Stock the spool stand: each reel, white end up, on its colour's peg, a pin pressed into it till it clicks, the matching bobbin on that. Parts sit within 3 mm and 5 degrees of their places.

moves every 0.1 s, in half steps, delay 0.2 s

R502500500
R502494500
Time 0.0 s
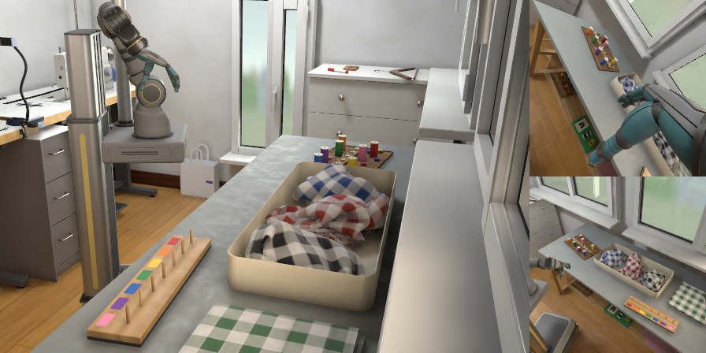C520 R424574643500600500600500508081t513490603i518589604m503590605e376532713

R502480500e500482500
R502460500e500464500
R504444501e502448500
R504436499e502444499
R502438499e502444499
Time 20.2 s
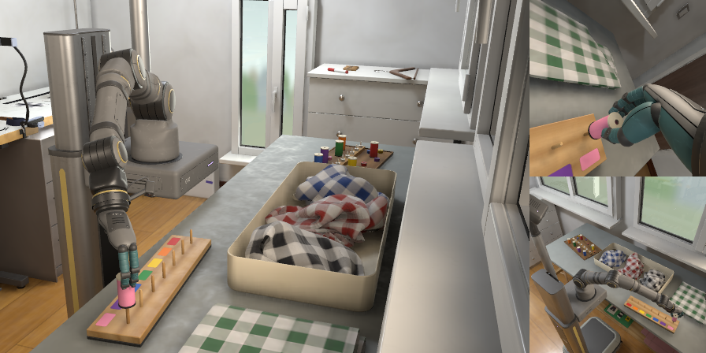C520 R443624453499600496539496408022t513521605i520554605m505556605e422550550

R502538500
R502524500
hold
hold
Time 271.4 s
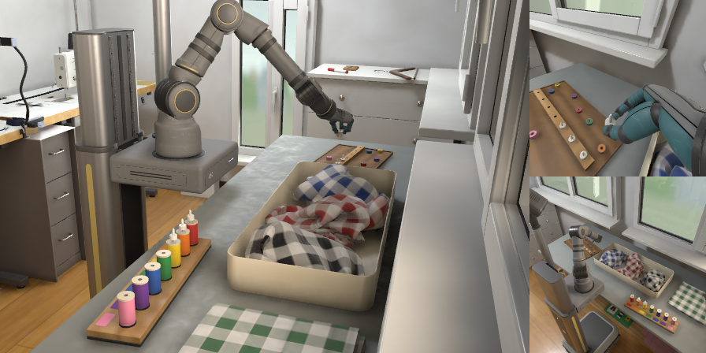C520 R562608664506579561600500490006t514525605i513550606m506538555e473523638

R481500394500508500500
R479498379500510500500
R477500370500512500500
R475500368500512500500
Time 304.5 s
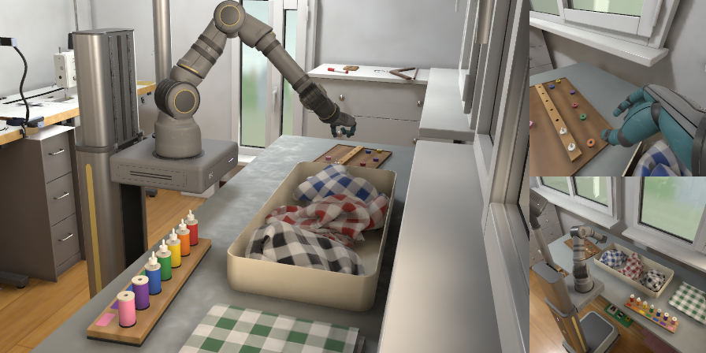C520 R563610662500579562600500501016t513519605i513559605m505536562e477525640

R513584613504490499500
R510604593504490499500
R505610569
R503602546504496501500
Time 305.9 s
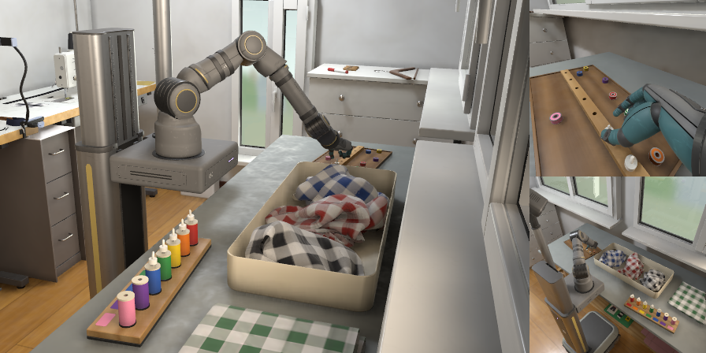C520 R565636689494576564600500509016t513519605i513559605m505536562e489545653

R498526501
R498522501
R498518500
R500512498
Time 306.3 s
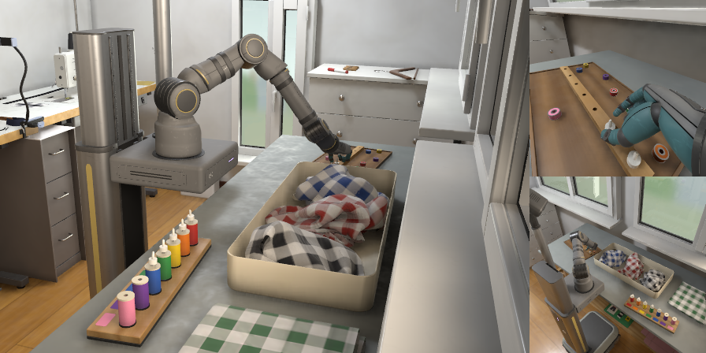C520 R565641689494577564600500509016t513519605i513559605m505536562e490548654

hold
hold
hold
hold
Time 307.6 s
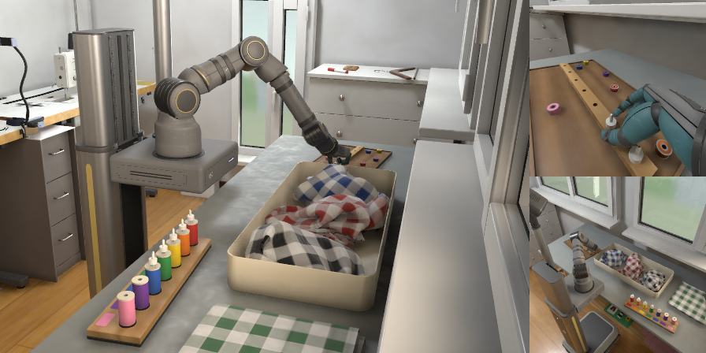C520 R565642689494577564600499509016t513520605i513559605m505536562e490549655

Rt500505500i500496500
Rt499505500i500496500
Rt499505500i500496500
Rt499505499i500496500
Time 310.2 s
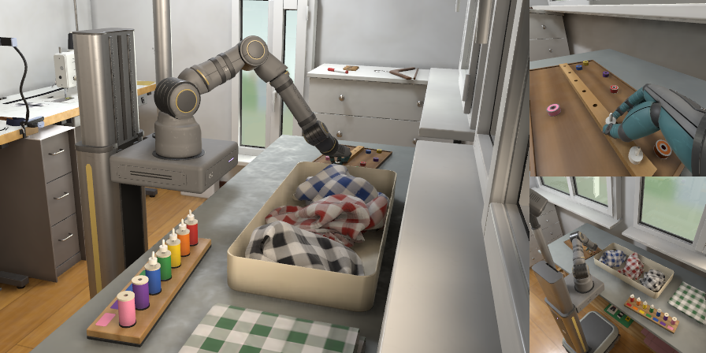C520 R565641689495577564600499509004t513528605i513552605m505538553e490548654

R499474498i501495498
Rm500499502
R500494498
hold
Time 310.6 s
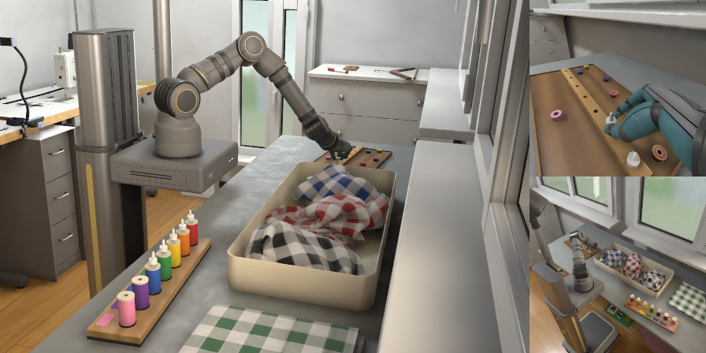C520 R565637689494577564600499509004t513528604i513552605m505537554e488545654

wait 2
R500490498e495498505
R499480498
R499456496
R498434491t502505499
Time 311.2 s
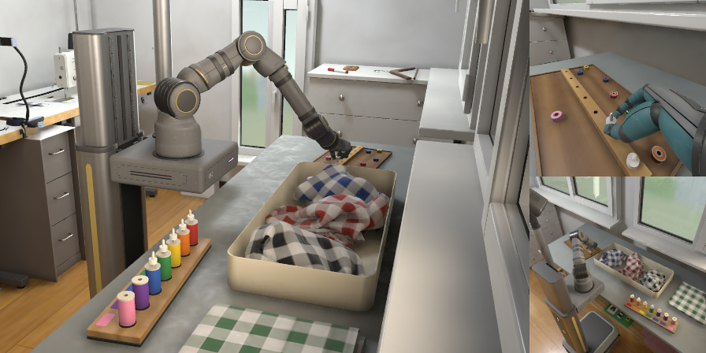C520 R565637689494577564600499509004t513528604i513552605m505537555e488545654

R497408479500502500500
R495394462500506500500
R491394436500508500500
R489406413498508500500
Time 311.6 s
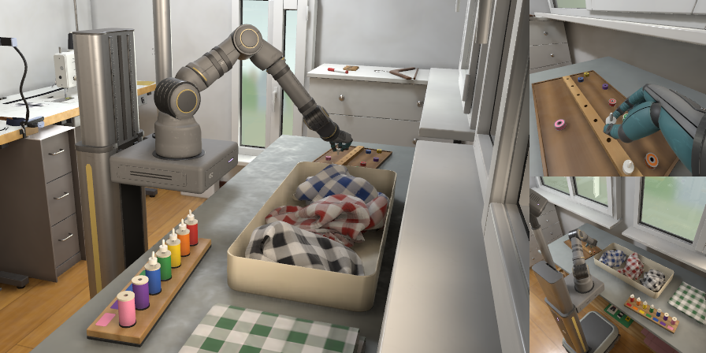C520 R564626687495577564600499509004t514528604i513552605m505537555e483536650

R486428391498510501500
R483450378498510501500t500506498
R483470372500512502500t500508498i501493498m500500499e479468460
R482486368500512500500t500509497i501492498e488478464
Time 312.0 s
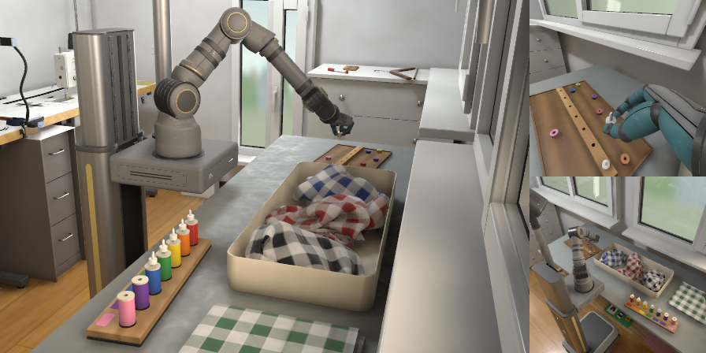C520 R563611673498578563600499503004t514528605i513552605m505537555e477526642

R482494368500512500500t500505499i501495499e496486468
R482498366500514500500
R480500365500514502500t500504499m500500501
R482500366500516502500i500495499
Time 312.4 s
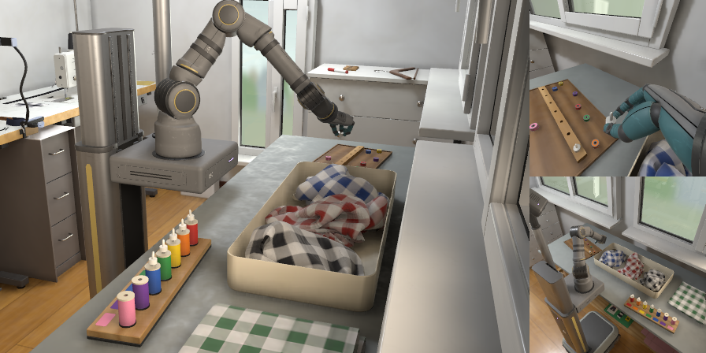C520 R560609652503578563600499496004t514528604i513553605m505537554e475523636

R480500367498516501500
R480500367498518500500
R478500367498518500500
R475500368500518500500e516506469
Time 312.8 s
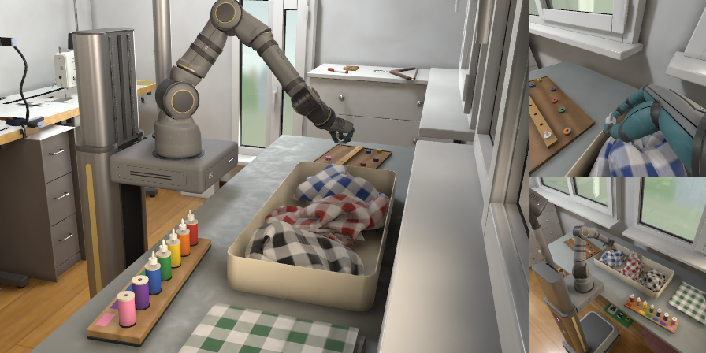C520 R557609630508578562599500487004t514528605i513553605m505537555e476522630

R471500367500518500500e518508469
R468500370500520500500e518510469
R465500370500520500500
R462500373500520502500
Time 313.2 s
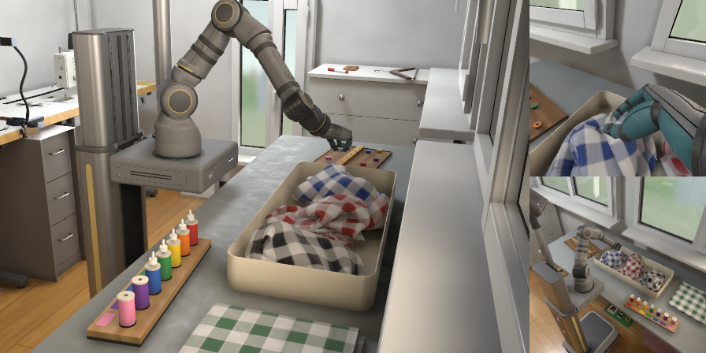C520 R553609609515578561597499477004t514528605i513552605m505537555e479523625

R456500371500520502500
R453502375500522502500
R449502376500522500500e515516456
R444500377500522500500e515518456
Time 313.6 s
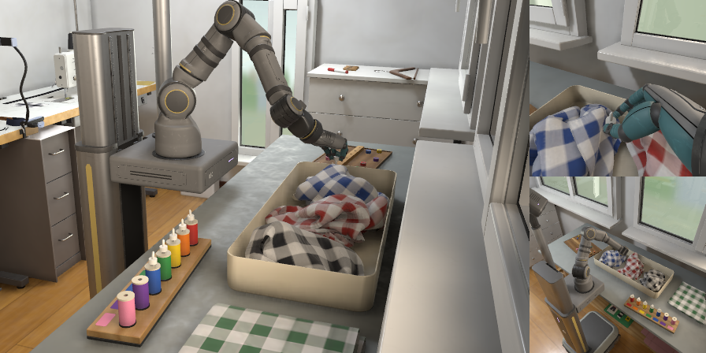C520 R547609588521578559594500466004t514528605i513552605m505537555e481525618

R441500380500522500500
R437500381500522500500
R434500385500524500500
R430502386500524500500
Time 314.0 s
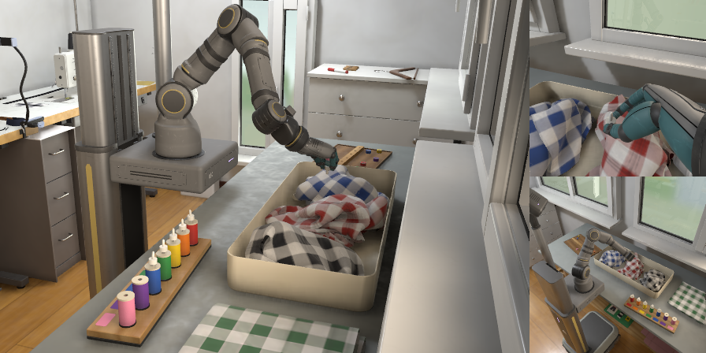C520 R539609568528578556589500455004t514528605i513552605m505537555e483528610

R425502388500526500500e501520447
R420502391500526500500e499522448
R419500395500528500500e496522450
R417500397500530500500
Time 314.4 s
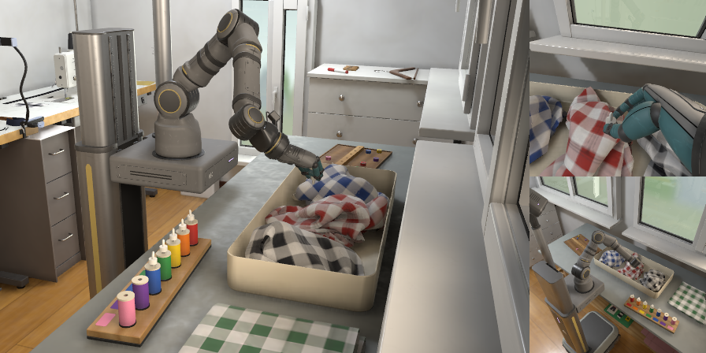C520 R527609549536578552582500443004t514528605i513552605m505537555e483531601

R412500400500532500500
R409502401500532500500
R406502404500532500500
R405502408500534500500e480522448
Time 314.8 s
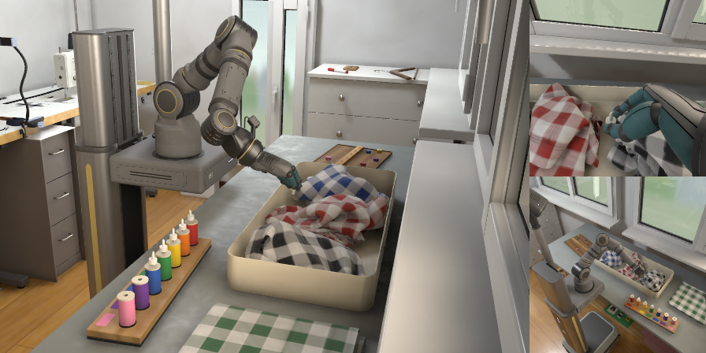C520 R514609532544578545571500430004t514528605i513552605m505537555e481534592

R403502410500536500500e479522451
R402500412500536500500e477524451
R401500411500538500500e473524452
R401500411500538500500
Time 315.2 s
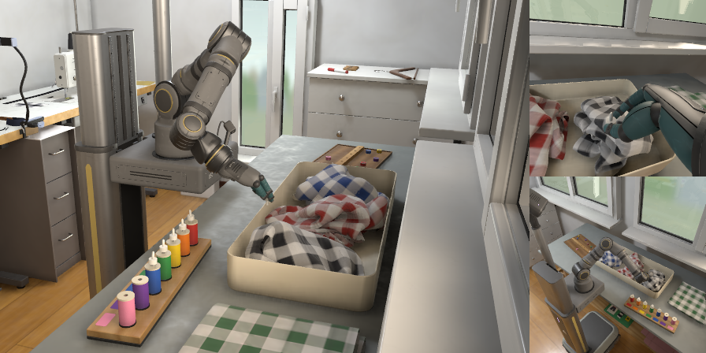C520 R498610516552578536557500418004t514528605i513552605m505537555e477538584

R402502412500540498500
R402502414500540498500
R402502414499540498500
R402502414500542500500t500506499i501493498
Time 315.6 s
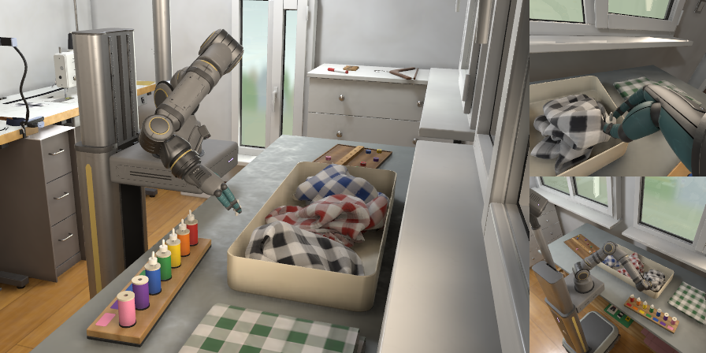C520 R482610501559577525538501408004t514528605i513552605m505537555e472542576

R402502414500542500500t500507498i501492497e465532460
R402502414500544500500t500508498i501491497m500501499e464534462
R402508414498544500500t500510497i501490497e464538462
R404516414498544500500t501511496m500501498e460540463
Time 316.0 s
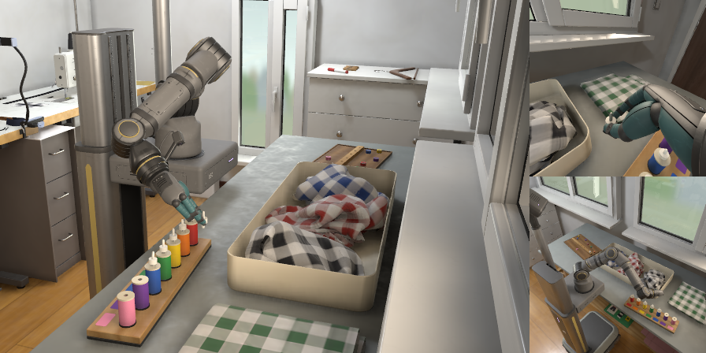C520 R466610486563577511516501401004t514528605i513552605m505537555e465547569

R411534420498544500500i502489496e462548464
R419552428498542500500t501512496i502488496
R441566448499532498500
R463566466
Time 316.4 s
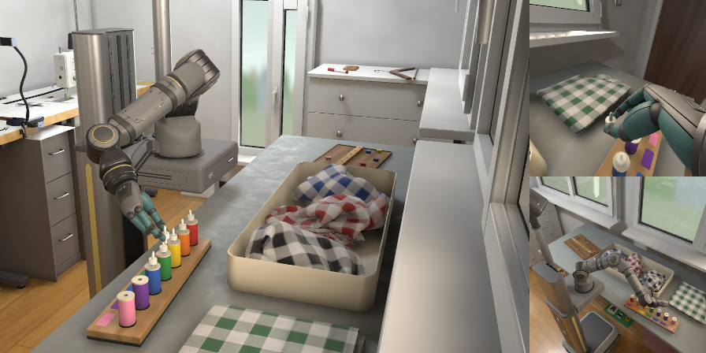C520 R451613472564576495491501400004t514528604i513551605m506538553e459554563

R484550484
Rt501510497i502490497
Rt500506498i501494498
Rt500505499i501495499m500499501
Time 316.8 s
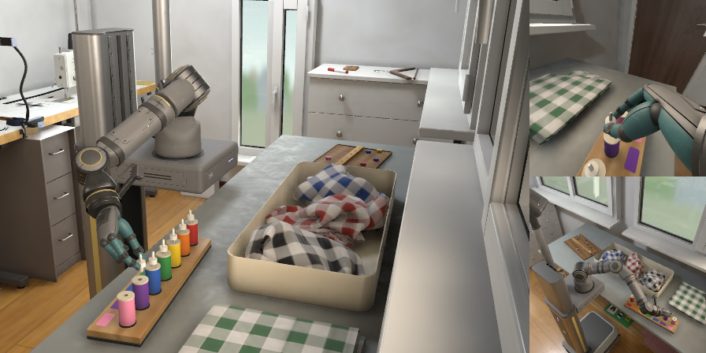C520 R444623466564576488481500402004t514528604i513551605m506538553e455561560

Rm500499502
hold
hold
hold
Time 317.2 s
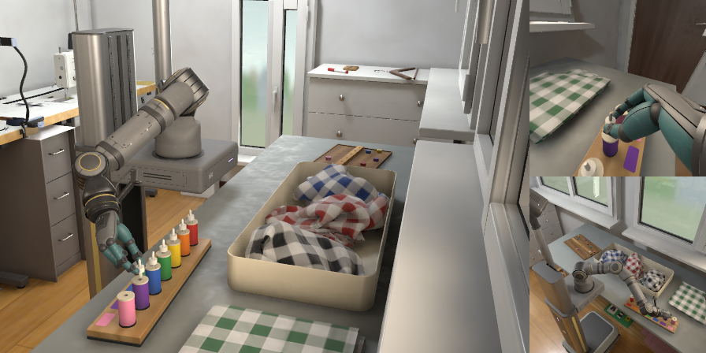C520 R444624466564576487481500402004t514528605i513552605m506537554e455561560

R503498503
hold
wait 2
R502500500
hold
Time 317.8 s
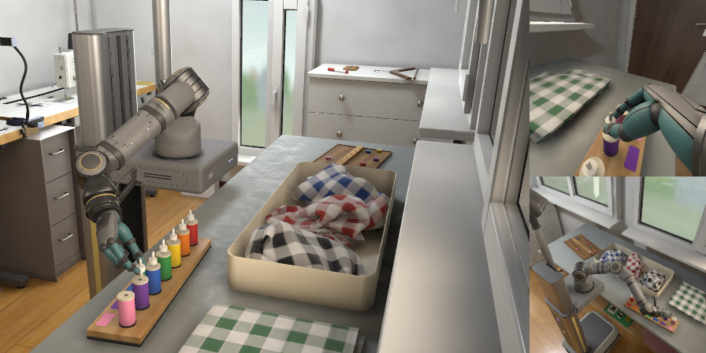C520 R445624466564576487481500402004t514528605i513552605m506537555e455560560

hold
R499504504498500501500t501509497i501491497
R497506505496500501500i501490497m500500499
R497510505t501510497m500501499
R497508503
R500506502m500501499
hold
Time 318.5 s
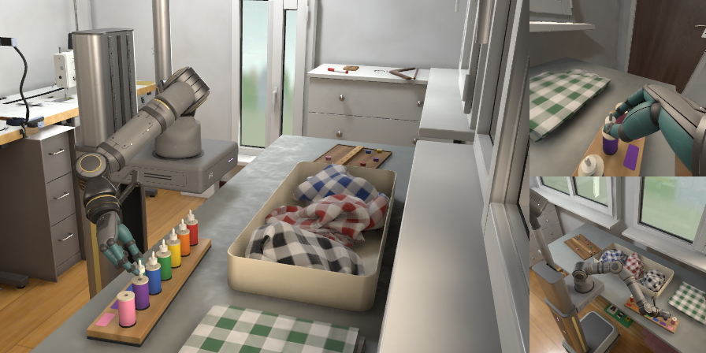C520 R444625467564576486481498402004t514528604i513552605m506537554e456561560

hold
hold
R502502500
R502504500
R502506500
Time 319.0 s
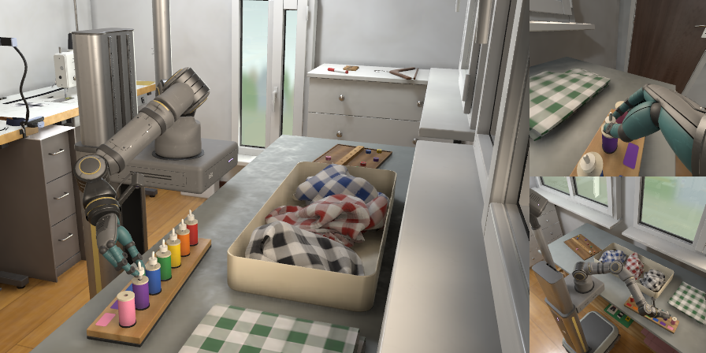C520 R444625467564576486481498402004t514528605i513552605m506538553e455561560

R500506500
R500508500
R500510500
R502510500t500511497i502488496
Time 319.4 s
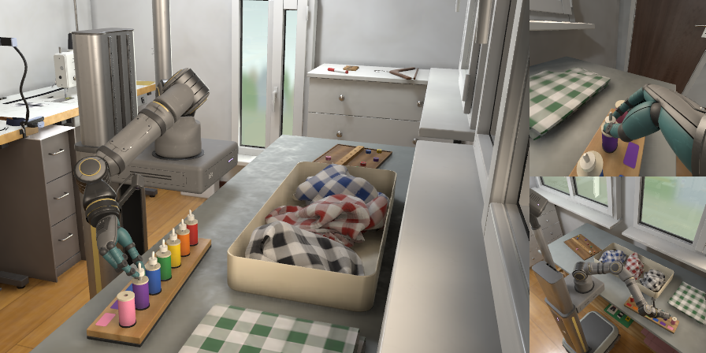C520 R444626467564576486481498402004t515528605i513552605m506538553e455561560

R501510502t500514496i503486495
Rt500515495i503483494
R501506502t500517493i503481492
Rt500519492i503479491
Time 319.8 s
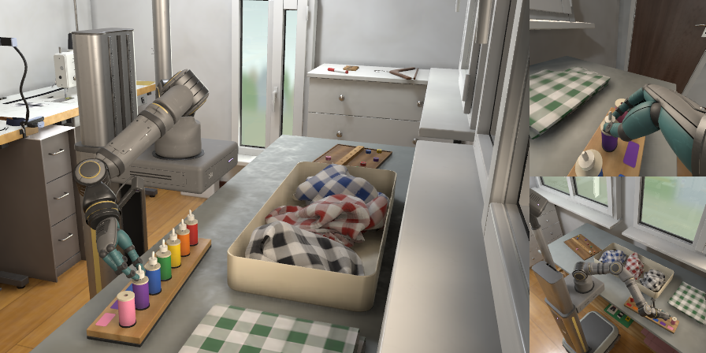C520 R444627467564575486481498402003t515529605i514552605m506538553e455562559

Rt501520492
Rt500519492
hold
R502502500t500510497i502489496
R502500500t500499500i500499500
Ri500501500
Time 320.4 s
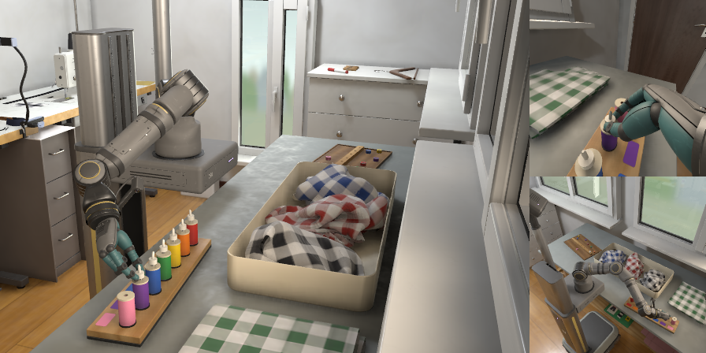C520 R444628467564575486481498402004t515528605i513552605m506538553e455562559

R502498500t500499500i500501500
Rt500498500i500502500
Rt500497500i500502500
Rt499491500i500507500m500498503
Rt498493500i500506500m500499503
R498488501i500503500m500498506
R491468502m500499506
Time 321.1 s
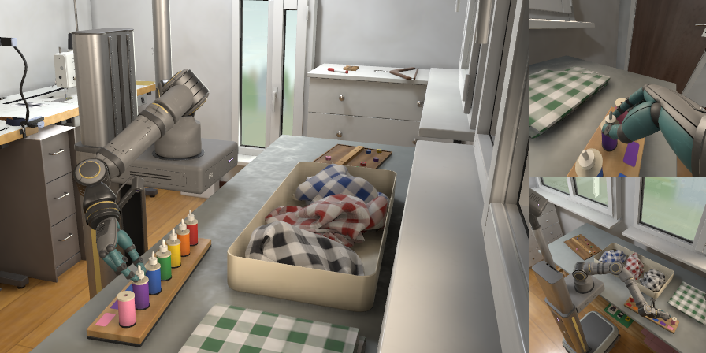C520 R444627467564576486481498402012t515523605i513558605m506537554e455562560

R489442510500498500500m500500505
R497418522500492502500m500501503e511456515
R518412542500480502500t499500500
R550422564501466504500m500500501
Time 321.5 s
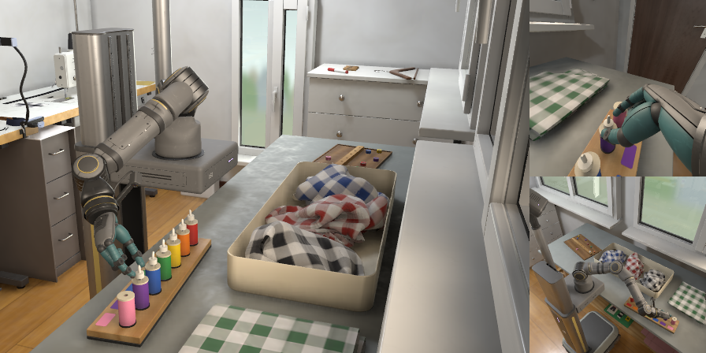C520 R442622468564576486481498402015t513520605i513559605m506536561e455557561

R579444580501456504500
R599468589501450504500
R611486594501448504500e550462539
R616496595501448504500e551468542
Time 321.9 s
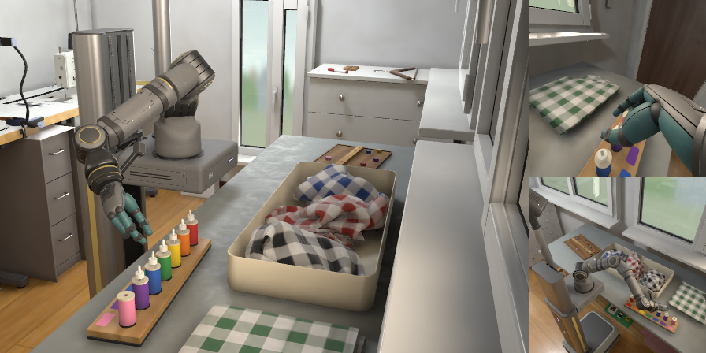C520 R450610478564577497499498400016t513520605i513559605m506536562e461548566

R618498596501450504500e553472544
R618500596501450504500
R620500596501450504500
R620502596499452504500
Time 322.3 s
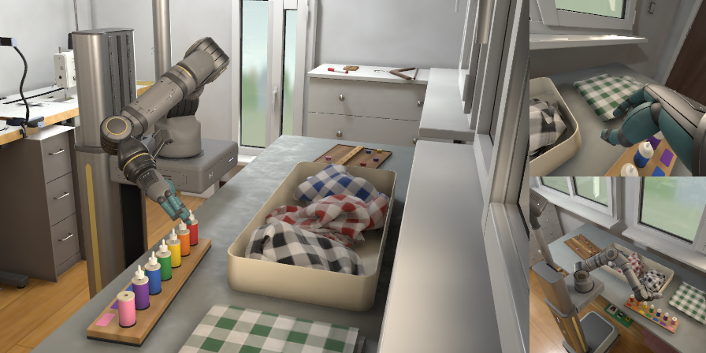C520 R468609494560579515526498404016t513520605i513559605m506536562e469543574

R620500596500454502500e542476554
R618500596500456502500
R616500595500456502500
R616500595500458502500
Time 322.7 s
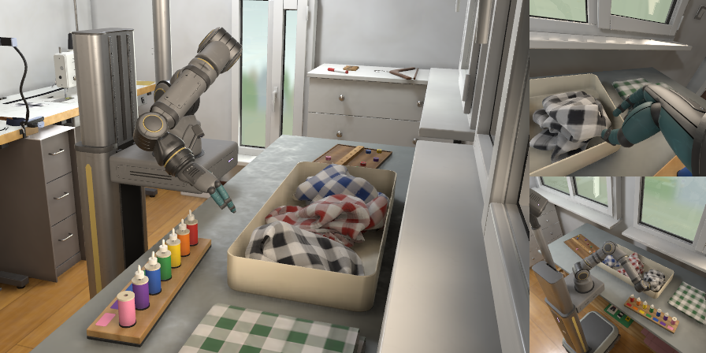C520 R487609510552580529551498414016t513520605i513559605m506536562e476538582

R614500598500460502500e531482557
R613500600500460502500
R610500604500462502500
R607500607500464502500
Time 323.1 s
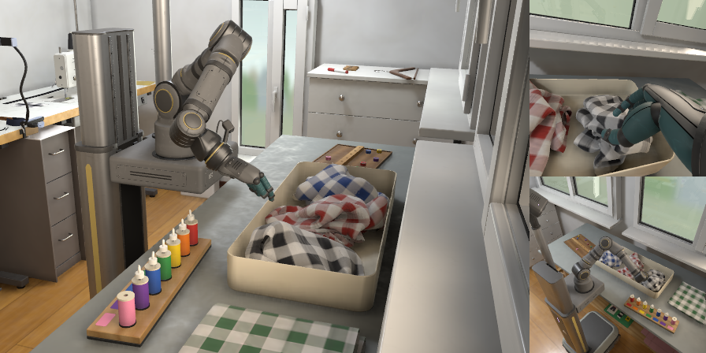C520 R506609526543581540569499428016t513520605i513559605m506536562e481535592

R602500612502466500500e516482562
R597500615502468500500e514484561
R592500618502470500500e511484563
R588500619500472500500e505484563
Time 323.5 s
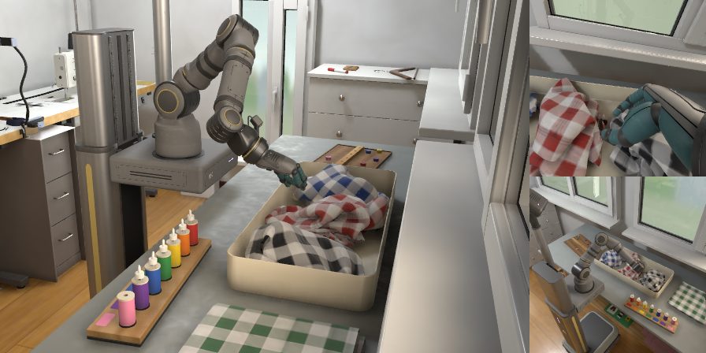C520 R523610544533581548583499444016t513520605i513559605m506536562e484532602

R584500624500474500500e501482562
R580500627500474500500e496482559
R572500631500474500500e494482558
R566500634502474500500e490484555
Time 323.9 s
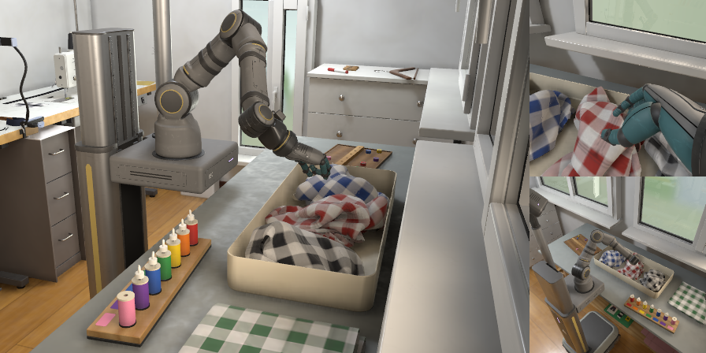C520 R537610564525581553590499457016t513520605i513559605m506536562e484529612

R558500638502476500500e487486552
R554500639502476500500e485486550
R547500642502476499500e484486549
R540500644502476499500
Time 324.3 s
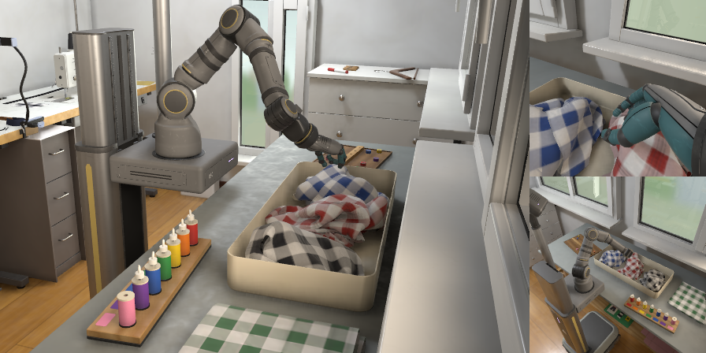C520 R547610586517581556596500471016t513520605i513559605m506536562e483527621

R532500646502478499500
R525500646502480500500
R521498647502480500500
R519500647502480500500e484494541
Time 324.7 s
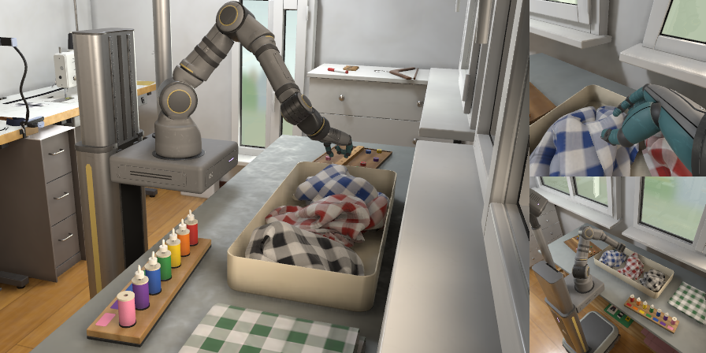C520 R554610610510580559599500483016t513520605i513559605m506536562e479524628

R519500647504480501500e487498542
R519500647504482499500e491504543
R519508647504484499500
R517518645504486499500
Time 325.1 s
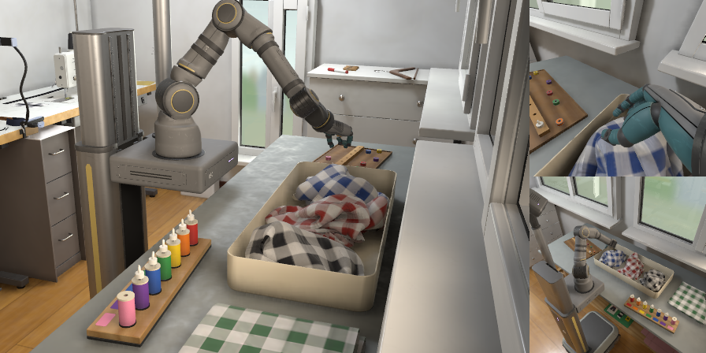C520 R557610635503580560600500495016t513520605i513559605m506536562e477524635

R515538640504486501500
R513560629504488501500
R509584614504488501500
R508604593506490500500
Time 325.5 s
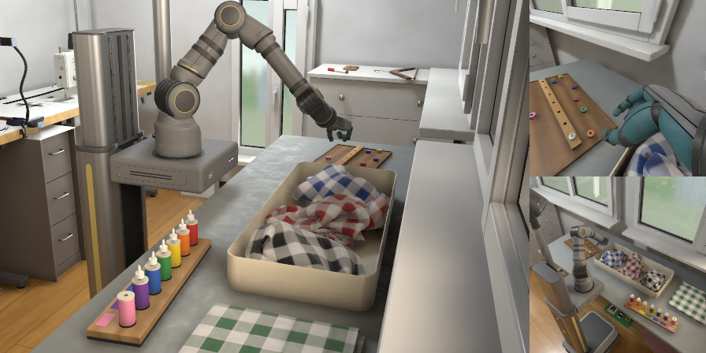C520 R559614659498579562600501503016t513520605i513559605m506536562e478527642

R503610569504492499500e550578548
R501602546
R498576526
hold
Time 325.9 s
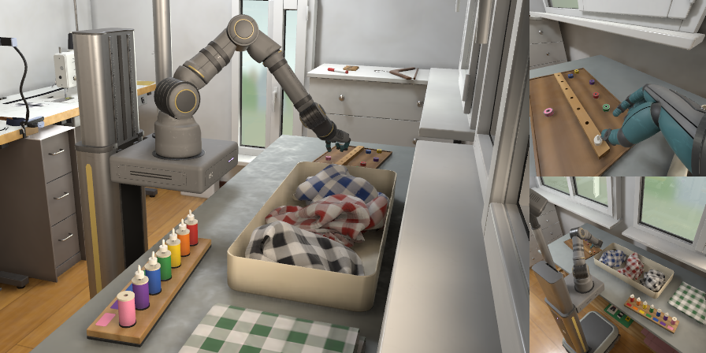C520 R560630674494577563600501509016t513520605i513559605m506536562e486539649

R500516502
hold
hold
hold
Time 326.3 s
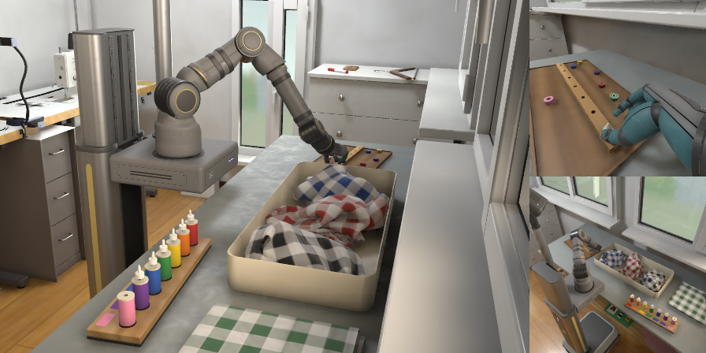C520 R560638677494577564600500509016t513520605i513559605m506536562e488543651

hold
hold
R499498496
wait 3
R499498498
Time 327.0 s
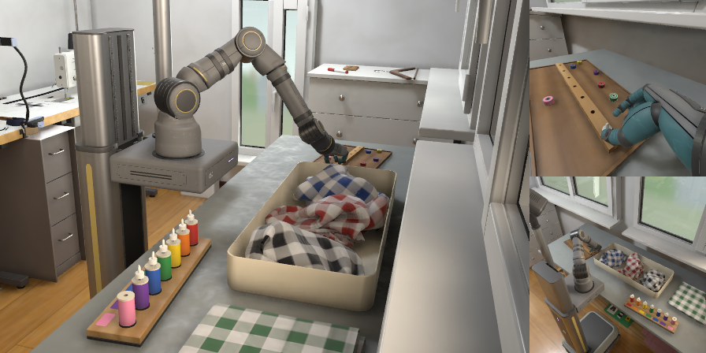C520 R560638676494577564600500509016t513520605i513559605m506536562e488543651

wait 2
R498506501
R497514505502500500500
R496520507
R497522505
R498520501
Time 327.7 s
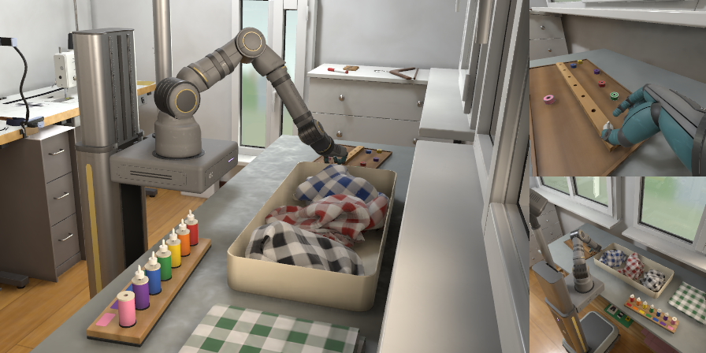C520 R559639677494577564600500509016t513520605i513559605m506536562e489544651

R498516500
R498510500
hold
hold
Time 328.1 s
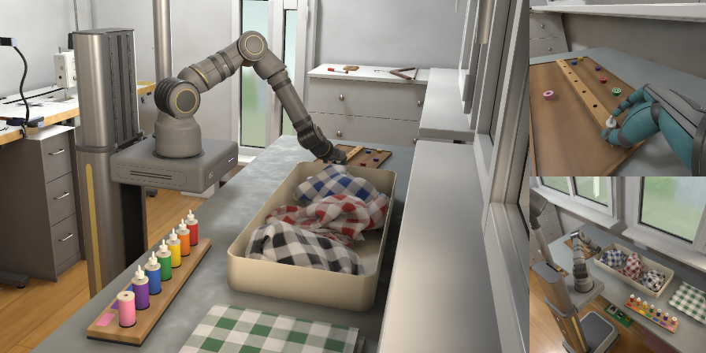C520 R559642677494577564600500509016t513520605i513559605m506536562e490546652

hold
Rt500503500i500497500
R500500498t500505500i500495500
Rt500505500i500495500
Rt500505500i500495500
Rt500505500i500494500
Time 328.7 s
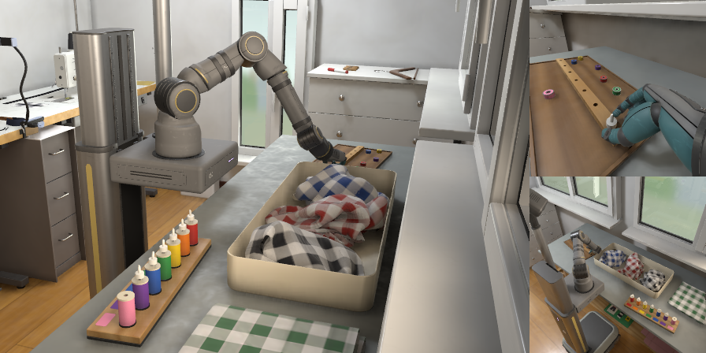C520 R559642678494577564600500509011t513522605i513556606m506536562e490546652

R500500498500498500500t499505500i500494500
Rt499505500i500498500
Rt500503499i501494498
Rt500508497i502490497m500500499
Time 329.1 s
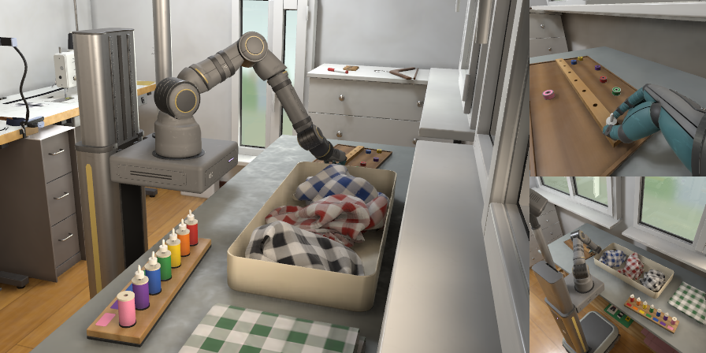C520 R559642677494576564600500510006t513526605i513553606m506536562e490546652

Rt500509496i502488496m500500497
Rt500511496i502487496
Rt500512496m500500497
Rt500513496i502486495m500500497
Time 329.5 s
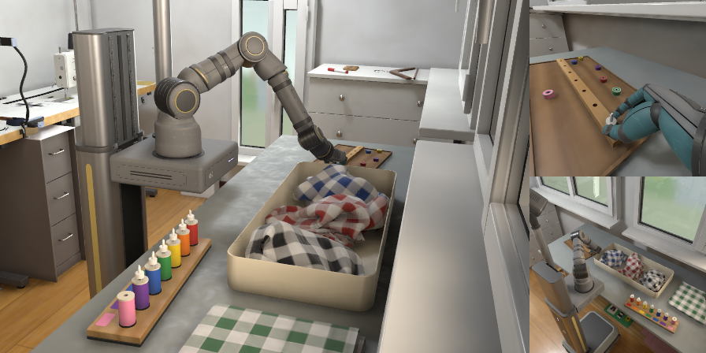C520 R559642677494576564600500510006t514526605i513553606m506536560e490546652

hold
hold
Rm500500497
hold
hold
Rm500501498
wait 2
